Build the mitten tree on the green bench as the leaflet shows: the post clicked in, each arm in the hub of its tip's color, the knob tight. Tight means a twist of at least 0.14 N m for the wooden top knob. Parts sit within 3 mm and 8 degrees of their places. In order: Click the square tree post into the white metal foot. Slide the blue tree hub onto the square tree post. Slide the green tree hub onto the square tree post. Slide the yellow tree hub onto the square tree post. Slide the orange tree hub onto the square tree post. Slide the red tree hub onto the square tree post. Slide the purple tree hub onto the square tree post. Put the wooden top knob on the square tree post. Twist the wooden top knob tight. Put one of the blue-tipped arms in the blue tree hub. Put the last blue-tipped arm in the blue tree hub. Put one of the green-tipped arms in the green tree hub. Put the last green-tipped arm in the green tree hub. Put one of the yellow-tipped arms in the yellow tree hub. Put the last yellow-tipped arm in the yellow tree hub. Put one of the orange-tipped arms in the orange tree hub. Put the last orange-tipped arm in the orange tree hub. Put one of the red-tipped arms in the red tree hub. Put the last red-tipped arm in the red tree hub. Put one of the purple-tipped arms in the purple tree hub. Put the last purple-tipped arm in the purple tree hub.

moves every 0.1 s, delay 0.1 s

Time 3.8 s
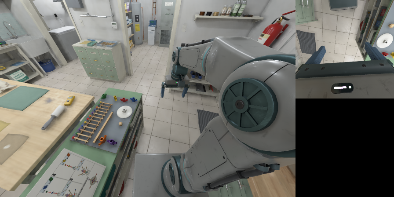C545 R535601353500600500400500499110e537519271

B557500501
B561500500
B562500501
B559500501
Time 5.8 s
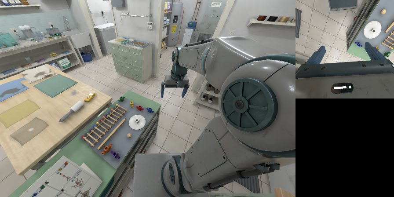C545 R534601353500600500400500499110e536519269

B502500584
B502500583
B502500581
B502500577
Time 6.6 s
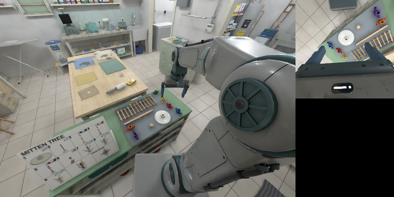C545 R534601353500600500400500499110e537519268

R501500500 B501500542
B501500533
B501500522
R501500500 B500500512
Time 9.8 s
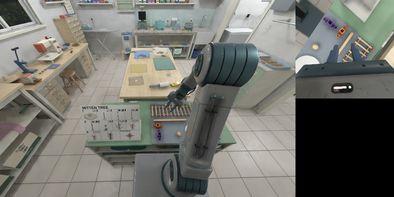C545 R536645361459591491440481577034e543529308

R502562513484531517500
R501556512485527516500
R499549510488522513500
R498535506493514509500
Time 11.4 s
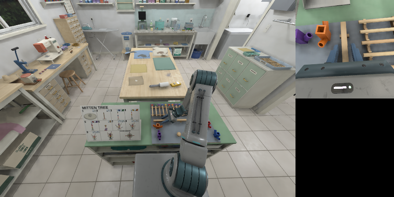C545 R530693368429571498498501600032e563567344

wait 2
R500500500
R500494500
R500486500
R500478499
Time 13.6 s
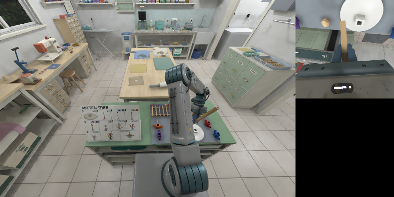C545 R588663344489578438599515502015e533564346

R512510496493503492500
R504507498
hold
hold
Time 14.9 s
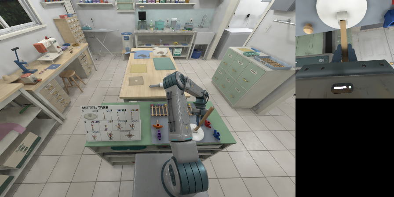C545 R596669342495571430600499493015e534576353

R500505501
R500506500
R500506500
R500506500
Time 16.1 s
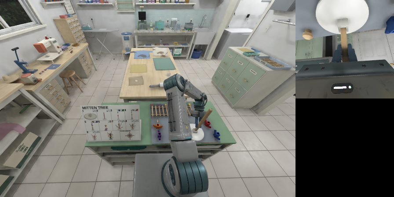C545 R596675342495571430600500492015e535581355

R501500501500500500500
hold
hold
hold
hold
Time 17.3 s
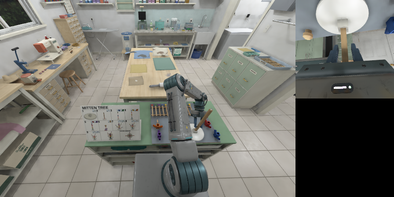C545 R596675342495571430600500492034e535580355

R500491509
R501488514
R502488516500499500506
R506493521504495503500
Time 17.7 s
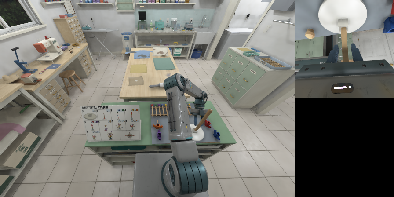C545 R596672345495571430600500492034e535579354

R512500527510489507500
R521506528516481511500
R528509527521472514500
R531509523524466514500
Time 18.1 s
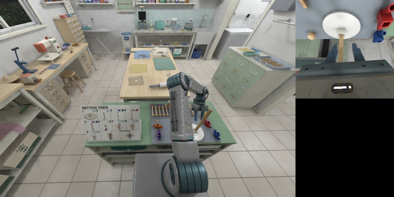C545 R603672357499582442598512514040e543574351

R533508518524462513500
R534507513523460510500
R534506509522459507500
R533504503520458505500
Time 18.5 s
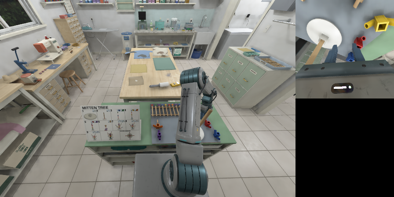C545 R615675364505595471577515562040e553564345

R533501497519458502500
R530500492517459500500
R526500487515460498500
R522500484513461496500
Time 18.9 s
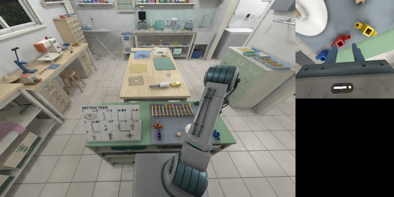C545 R629676363510599506519492598040e578551324

R518499481512463494500
R514499479512466493500
R510499477511467492500
R507500476511468491500
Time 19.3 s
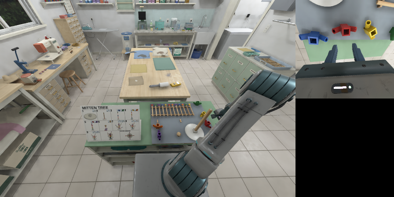C545 R636676357510596526472477593040e592548306

R503501474511469489500
R501501472511469487500
R499502470512467484500
R497503468513466482500
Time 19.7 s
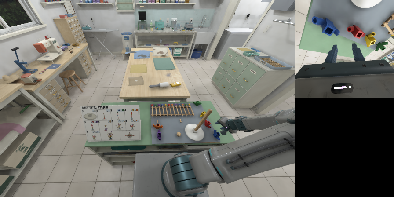C545 R638676346509589545430473566040e608552275

R496504467514468481500
R495506470513471480500
R495507477510477482500
R496509488507486488500
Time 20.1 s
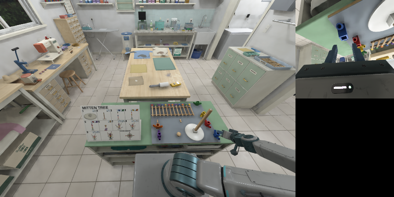C545 R636677333506576565403489522040e615568238

R497508496504493494500
hold
R499502500
hold
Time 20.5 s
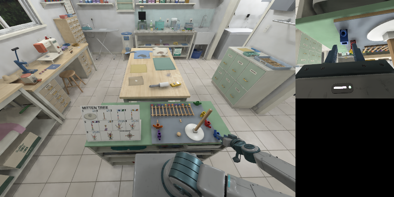C545 R635679330506571571400501508040e615577227

hold
hold
R501506507
R502513516
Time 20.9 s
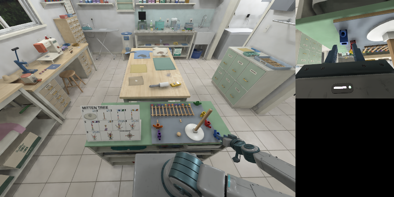C545 R635680330506571571400500508040e616578228

R503522520
R503525519
R501522512
R500515505500500500460
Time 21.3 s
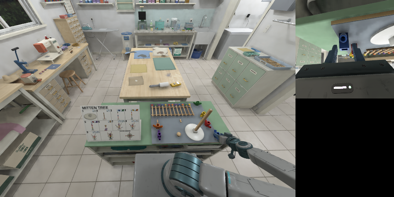C545 R636688337506571571400500508040e622584235

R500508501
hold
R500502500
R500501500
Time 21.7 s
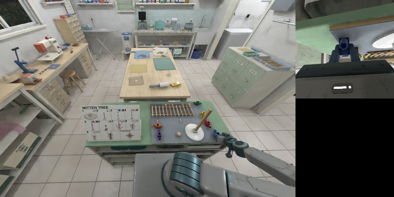C545 R636691339506570571400500508026e623587236

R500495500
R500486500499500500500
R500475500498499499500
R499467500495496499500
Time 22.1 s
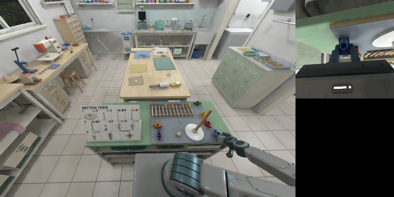C545 R636689339506571570400500508026e622584237

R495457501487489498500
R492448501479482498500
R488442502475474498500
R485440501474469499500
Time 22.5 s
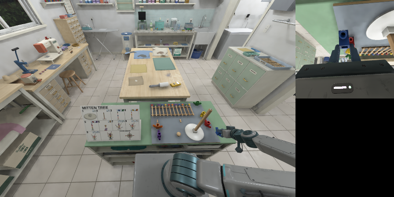C545 R634672339498582557400503493027e613561247

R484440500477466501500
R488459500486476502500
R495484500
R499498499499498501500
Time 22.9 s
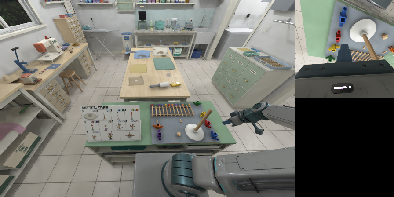C545 R628649339481595525412495452000e603546259

hold
R500500500500500500540
R500504499502501501500
R501510496506503502500
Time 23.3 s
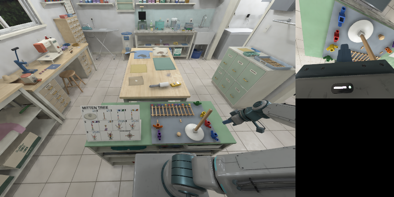C545 R628649339480595525413495451000e603546259

R501520492511507504500
R502529489516511506500
R504537485520514506500
R505543481522518504500
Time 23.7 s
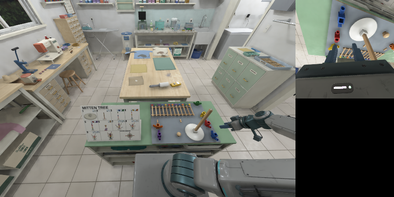C545 R629657336478589540409496459040e608553249

R503542481519518503500
R502538486514514502500
R501529494509509501500
R500520500505505500500
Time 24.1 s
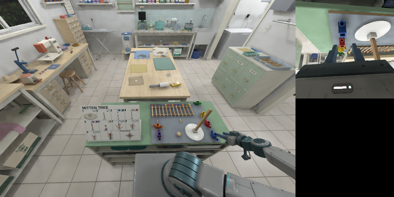C545 R631675329488572568401499483040e615578225

R499511502
hold
hold
hold
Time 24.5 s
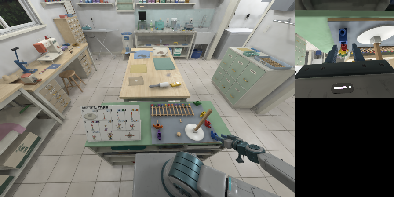C545 R630679329490571570401500486040e616581224

R500507507
R499515515
R499523519500501500500
R499527517
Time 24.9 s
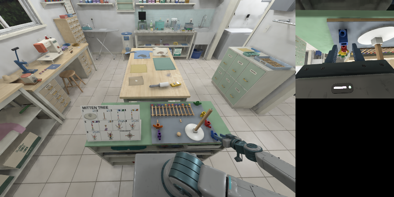C545 R630683333490571570401500486040e620585229

R500523510
R500516504499500500460
R500507501
R499502500
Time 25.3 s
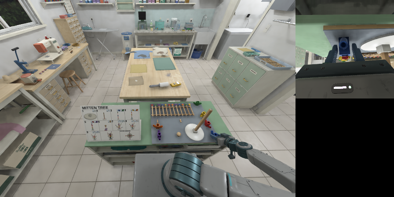C545 R630691337490571570401500487025e623590233

R499502500500500500500
R499500500
R500494500
R500486500
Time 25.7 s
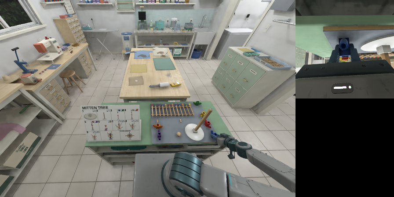C545 R630691337490571570401500487026e623590233

R500477500499499499500
R499469500497497499500
R497457501493490498500
R495448501488483496500
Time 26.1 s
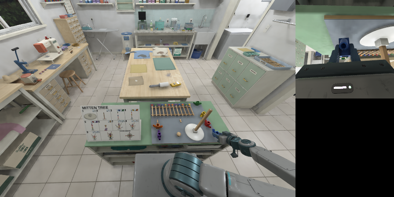C545 R630683337490572568401501485026e620581234

R492442502485476496500
R489439503484471497500
R488438502486469498500
R486437502489468499500
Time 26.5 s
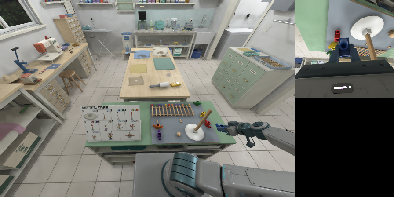C545 R627659338476585547411500454026e611558245

R483437502494468501500
R480438503498469503500
R477439504502470505500
R473441505505471507500
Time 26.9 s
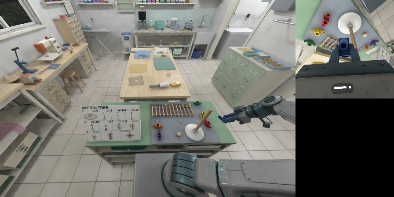C545 R619630339458588521445494417026e605549252

R466447506507472510500
R460456508508473512500e510510505
R457475509507478515500
R459494509505485515500
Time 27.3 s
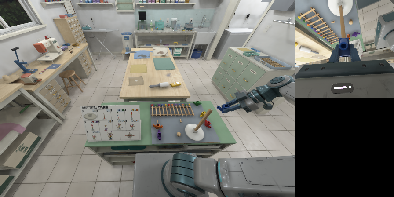C545 R606611341443582511477498403026e606550254

R472506506503491511500
R486509503502496506500
R495506501
R499502500500500501500
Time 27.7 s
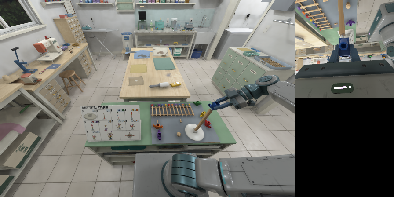C545 R594611343430571505493500400026e612556256

hold
R500500500
hold
R498501501
R497503502500500499500
R496503503
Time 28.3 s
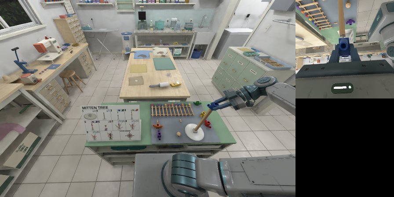C545 R593612343429571505493500400026e612556257

R497503503500500499500
R498504502
R499506500
R500506500
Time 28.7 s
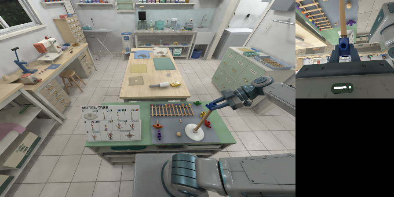C545 R592613344430572505493500400026e612556257

R500506500
R500506500
R500500500
hold
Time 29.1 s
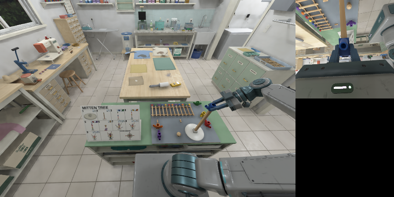C545 R592615345430572505493500400026e613557258

hold
hold
hold
hold
R500493500
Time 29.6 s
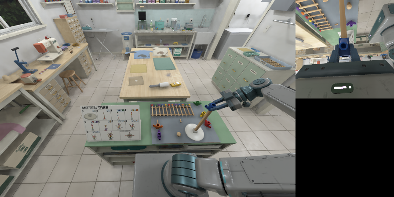C545 R592615344430572505493500400026e613557257

R500487500
R500489500
hold
R500499500
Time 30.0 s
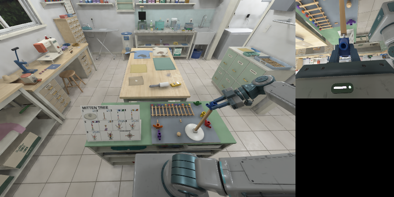C545 R592612344430572505493500400026e612556257

hold
hold
R501502500
R503504499
R503505499
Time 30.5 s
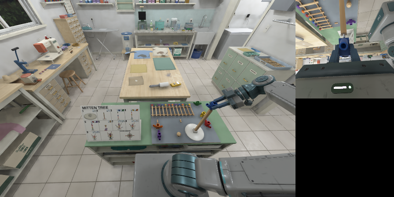C545 R592612344430572505493500400026e612556257

R502505500
R500506500
R500506500
R500506500
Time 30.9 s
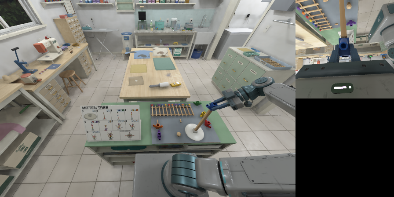C545 R593614344430572505493500400026e612557257

R500506500
R499506500
R499505500
R500503500
